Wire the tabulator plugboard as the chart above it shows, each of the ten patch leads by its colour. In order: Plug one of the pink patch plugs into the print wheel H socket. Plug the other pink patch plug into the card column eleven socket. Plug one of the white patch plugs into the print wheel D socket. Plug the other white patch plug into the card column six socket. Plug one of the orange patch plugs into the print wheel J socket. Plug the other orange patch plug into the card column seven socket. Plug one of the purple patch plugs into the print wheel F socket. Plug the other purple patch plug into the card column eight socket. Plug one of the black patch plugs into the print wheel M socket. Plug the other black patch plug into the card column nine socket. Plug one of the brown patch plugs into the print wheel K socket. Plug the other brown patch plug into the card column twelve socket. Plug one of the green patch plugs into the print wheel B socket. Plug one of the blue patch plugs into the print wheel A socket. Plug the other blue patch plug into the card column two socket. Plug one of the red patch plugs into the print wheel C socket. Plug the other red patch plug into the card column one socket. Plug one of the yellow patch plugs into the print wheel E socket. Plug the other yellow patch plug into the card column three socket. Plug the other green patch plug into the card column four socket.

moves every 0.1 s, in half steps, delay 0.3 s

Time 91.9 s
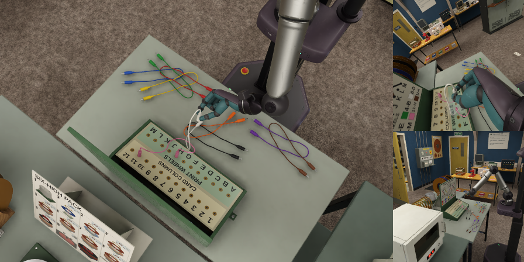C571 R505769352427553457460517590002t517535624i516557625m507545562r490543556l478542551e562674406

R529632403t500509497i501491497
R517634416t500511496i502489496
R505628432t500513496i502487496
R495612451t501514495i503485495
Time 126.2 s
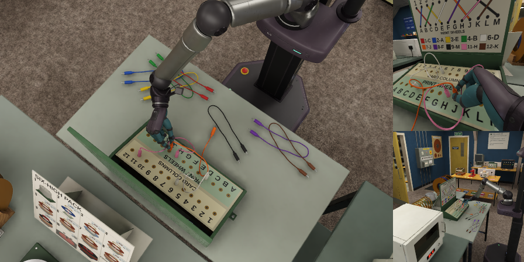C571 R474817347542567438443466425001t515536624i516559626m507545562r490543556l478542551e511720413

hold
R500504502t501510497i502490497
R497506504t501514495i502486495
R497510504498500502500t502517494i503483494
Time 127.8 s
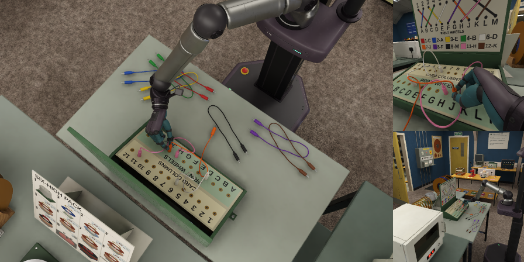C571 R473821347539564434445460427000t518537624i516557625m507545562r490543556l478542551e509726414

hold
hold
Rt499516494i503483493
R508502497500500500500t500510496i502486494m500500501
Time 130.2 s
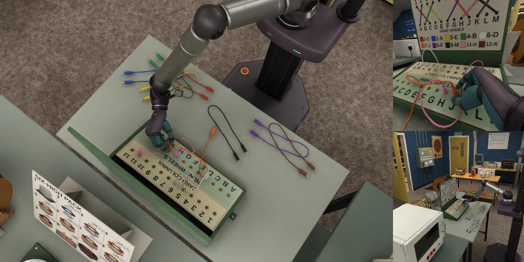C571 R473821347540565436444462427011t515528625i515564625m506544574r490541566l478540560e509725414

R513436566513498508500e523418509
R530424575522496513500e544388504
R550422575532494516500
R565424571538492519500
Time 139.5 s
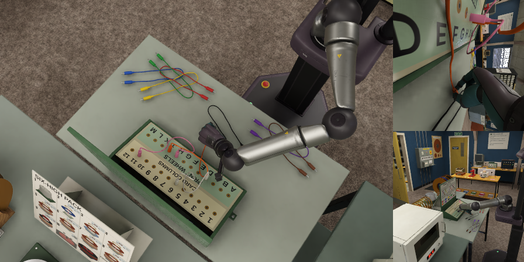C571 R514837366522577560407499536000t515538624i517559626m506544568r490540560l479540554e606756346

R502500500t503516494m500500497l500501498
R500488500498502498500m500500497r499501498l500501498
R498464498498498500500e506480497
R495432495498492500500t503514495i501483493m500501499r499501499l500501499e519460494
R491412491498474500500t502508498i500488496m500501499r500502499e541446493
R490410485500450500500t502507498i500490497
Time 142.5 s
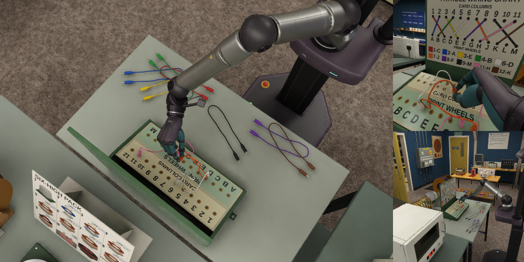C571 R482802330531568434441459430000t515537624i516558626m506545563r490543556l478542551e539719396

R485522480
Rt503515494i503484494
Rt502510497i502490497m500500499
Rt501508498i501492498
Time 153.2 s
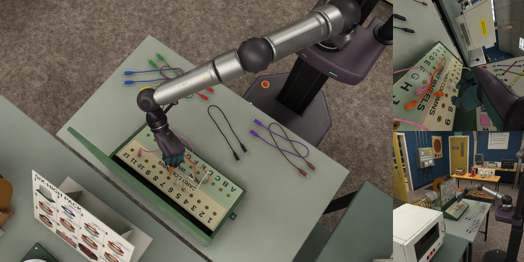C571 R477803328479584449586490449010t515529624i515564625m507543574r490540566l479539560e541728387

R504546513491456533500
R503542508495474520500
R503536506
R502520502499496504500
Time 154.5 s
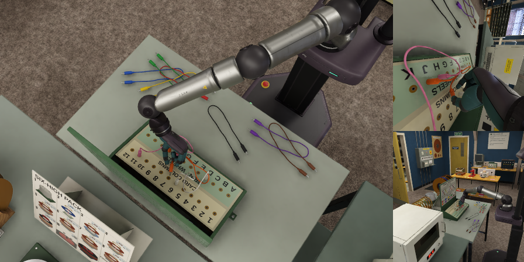C571 R478814329478573435597517486010t515529624i515564625m507543574r490540566l479539560e540736386

hold
R502500500500500500500
Rt500504500i500497500
hold
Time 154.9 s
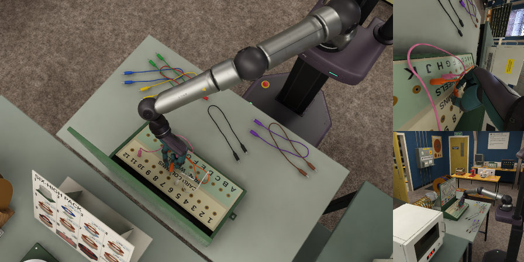C571 R477817329478572434598518487010t515529624i515564625m507543574r490540566l479539560e539739387

Ri500496500
Rt499503500i500496500
Rt499503500i500496500
Ri501496500
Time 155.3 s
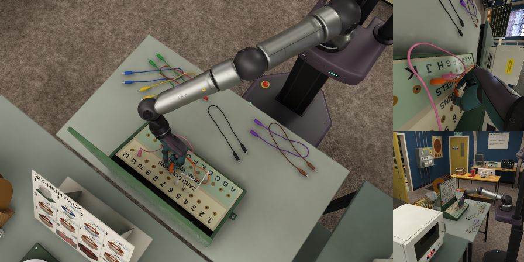C571 R477817328478572434598518487006t515532624i516562625m507543574r490540566l479539560e539740387

Rt500499500i500499500
Rt501506498i501494498m500500499r500500499l500500499
Rt502514496i502487495m500500497r500500497l501500497
Rt502518494i503484493
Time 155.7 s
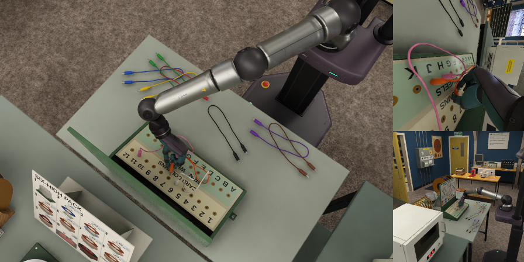C571 R477817328478572434598518487003t515533624i516559626m507543574r490540566l479539560e539740387

Rm500500497r500500497l501501497
Rt502517494i503484494m500500497r500500497l501500497
Rm500500497l501500498
Rt502511496i501489496m500500497r500500497l500500498
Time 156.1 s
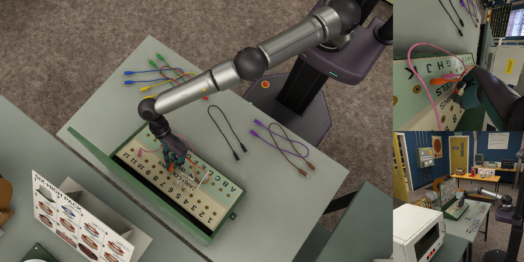C571 R477817328478572434598518487000t515535624i516557625m507543571r490540563l479539557e539740387

Rt501506498i499493498m500500497l500500498
Rm500500497r500501497l500500498
Ri501494498m500500497l500501498
Rm500500497r500501498
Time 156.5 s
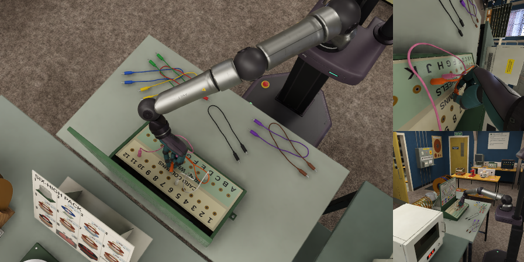C571 R477817328478572434598518487001t515535624i517557625m507544568r490540560l479539554e539740387

R502492502
R502480502502500500500i501493498m500501499r500501499l500501499
R504456501503504496500
R506430499505512493500e509444495
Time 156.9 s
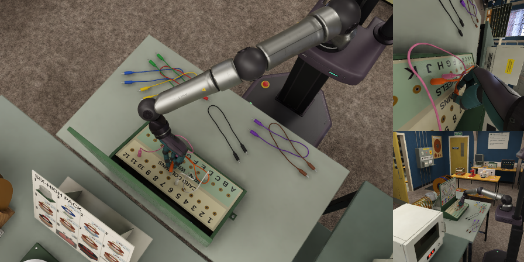C571 R477817328478572434598518487001t515534624i516558625m507544564r490541557l479540552e539740387

R508418497506526483500r499501499
R511422495510544469500
R511438493512560455500
R509452491513568447500
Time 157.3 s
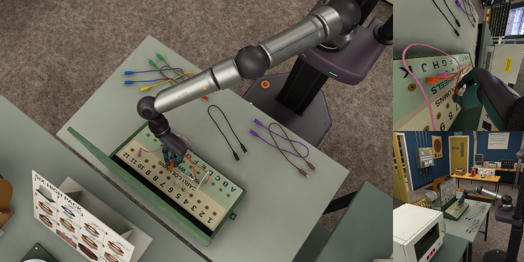C571 R477810328477574437597515483002t515534624i516558625m507545563r490542557l478541551e541732386

R507466491512572443500
R505474493510572441500
R501480492508572439500
R499486494507570436500
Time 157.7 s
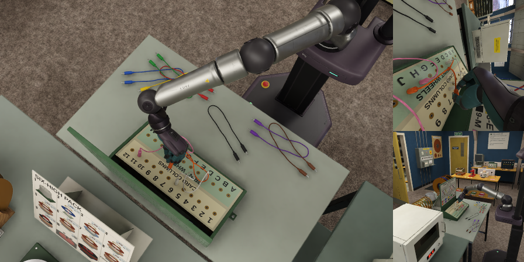C571 R479801328478583449588495453002t515534624i516558625m507545563r490542556l478541551e543724386

R499490494505570434500
R497494494503568434500
R497496496501568434500
R495500495499566433500
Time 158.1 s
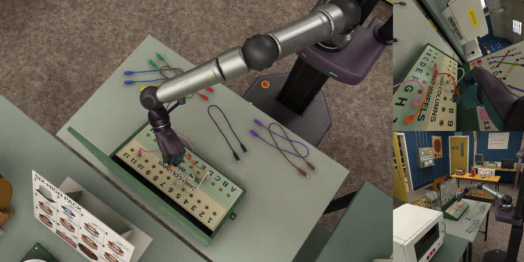C571 R479798327491591461556472422002t515534624i516558625m507545563r490542556l478541551e543721387

R493504495495564431500
R493508495493564430500
R491514495489562432500t502508498i501492497r500501500
R491518493489558434500m500501499
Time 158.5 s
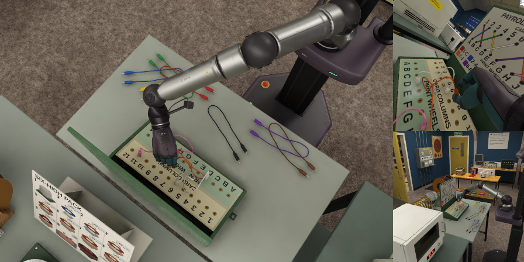C571 R479798325511591461509460409002t515534624i516558625m507545563r490542556l478541551e542720388

R489528490488550440500
R487536488488540452500
R487540488492526469500
R489536488494514483500
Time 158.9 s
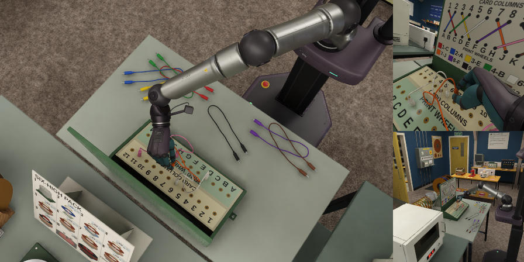C571 R478800324530581449462460416002t515534624i516558625m507545563r490543556l478541551e541722390

R495526491
hold
R500504498500502500500
R502500500
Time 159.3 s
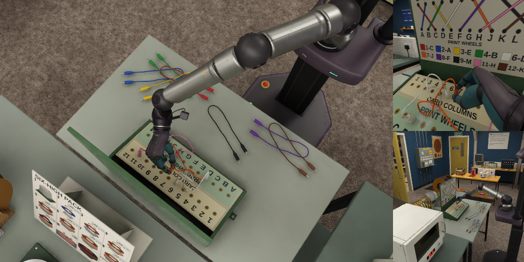C571 R476806321536572441444466425002t516534624i516558625m507546562r490543556l478541551e539728390

hold
hold
R502500498
R501502496
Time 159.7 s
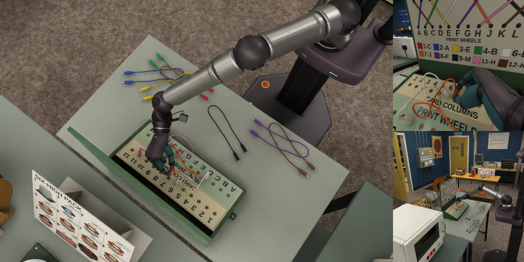C571 R476807321535572440443466425002t516534624i516558625m507546562r490543556l478541551e539729390

R501504496
R500506498
R500508498
R498510498
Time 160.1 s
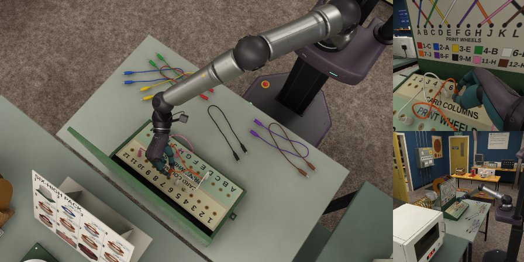C571 R475808320535572440443466425002t516534624i516558625m507546562r490543556l478541551e539729390

R498510498
R498510498
hold
R502504500
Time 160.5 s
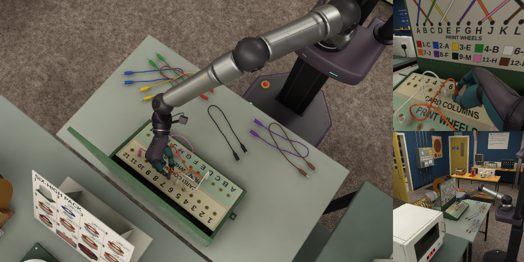C571 R475810320535572440443466425002t516534624i516558625m507546562r490543556l478541551e539731390

Rt500510497i501492497
Rt500512497i501490497
Rt501513496i502488496
Rt501515495i503486495
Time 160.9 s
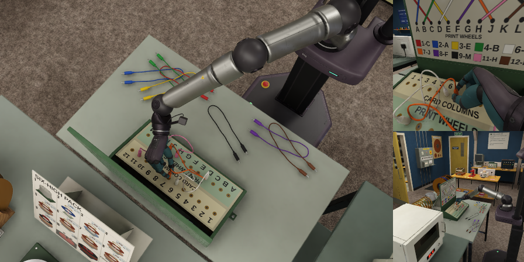C571 R475810319535572440443466425002t516534624i516557625m507546562r490543556l478541551e538732390

Rt501516495i503483494
Rt501520492i503480491
R502504502i503479491
R502508502500500502500t501521492i504479491
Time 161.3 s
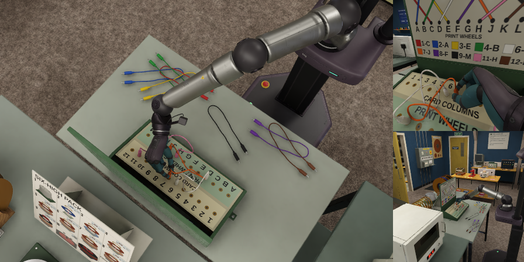C571 R475810319535572440443466425001t516535624i517558625m507546562r490543556l478541551e538733390

R502512502497500504500
R502516500493500505500
R500520500491500507500
R500518502
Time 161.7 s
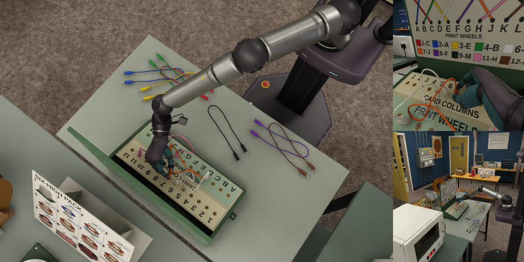C571 R475811320535572440443465426001t516535624i516557625m507545562r490543556l478541551e538733390

hold
hold
hold
R502516498498500502500
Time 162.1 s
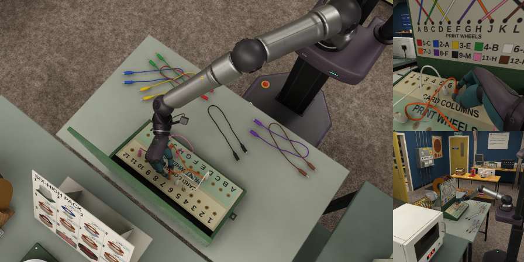C571 R474812320533570437444460427001t517535624i516557625m507545562r490543556l478541551e537735391

R503520496496500503500
R503522496495500505500
R500524498495500505500
hold
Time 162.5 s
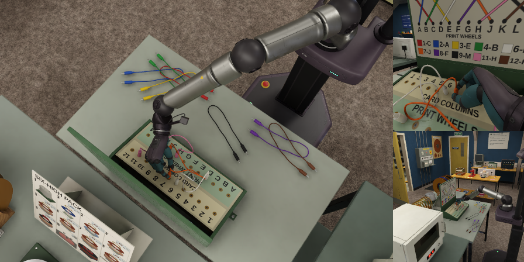C571 R474812319532569435445458428001t518536624i516557625m507545562r490543556l478541551e537736391

hold
Rt497520492
hold
hold
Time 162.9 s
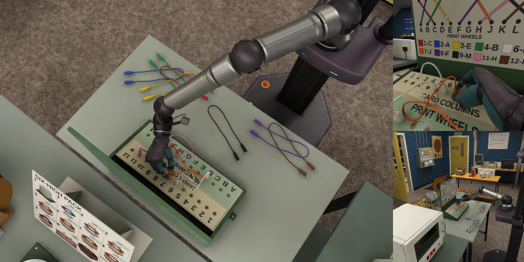C571 R474813319531568434446455429000t519536624i516557625m507545562r490543556l478541551e537738392

R504504499509502495500
R504492499513502492500
R504490499
R504492501507500495500t498515494i502483493
R504494501t500506498i501494498
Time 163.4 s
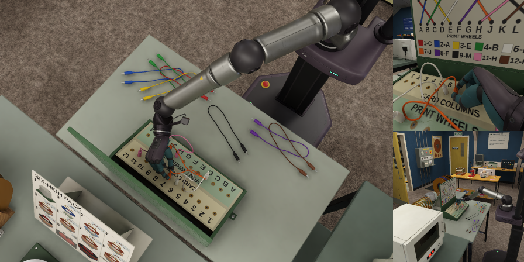C571 R474813319532569435445458428001t517536624i516557625m507545562r490543556l478541551e537737391

Rt502499500i501501500
Rt502498500i500503500
Rt502496500i500505500
hold
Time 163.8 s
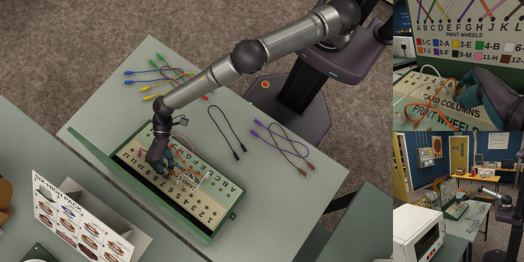C571 R475813319533571438444462427003t516534624i516558625m507545562r490543556l478541551e538735390

Rt500498500m500500501r500500501l500500501
Rt499499500m500499505r500498503
Rt498499500i499501500m500498507r500499503l501498505
Ri499501500m499499508r500498506l500499503
